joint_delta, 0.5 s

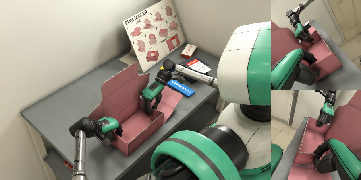R joints 35 29 -31 72 84 -83 -64, 463 -133 52, -19 15 -97, 14 98 13, 0, tips 15 46 120, 21 55 124, 5 58 124, -10 42 56, -21 42 50. L joints 38 41 -50 89 92 -61 -60, 450 93 62, 0 -17 -99, -11 98 -17, 3, tips 16 -41 121, 23 -58 124, 6 -58 123, -10 -41 58, -22 -40 53. Torso joints 378. Base. Camera -145 510 983, 55 -49 -67, -66 -75 0

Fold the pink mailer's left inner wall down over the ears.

R501494493477495500492500t506529481i499482492m500481489r501500500l500500501 L423484579446643516335497t505466480i498517493m499518490r499498498l500498497 B500500500
